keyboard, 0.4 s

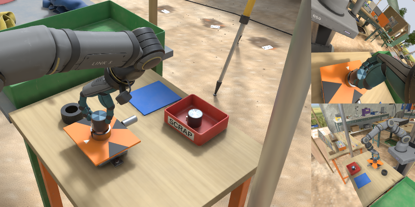R -125 517 612, 0 100 0, -94 0 34, 31, tips 12 17 104, 18 59 105, 3 61 105. Base. Camera 616, 0 61 79, 100 -1 0

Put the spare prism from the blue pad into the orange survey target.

> f16 s1 x15
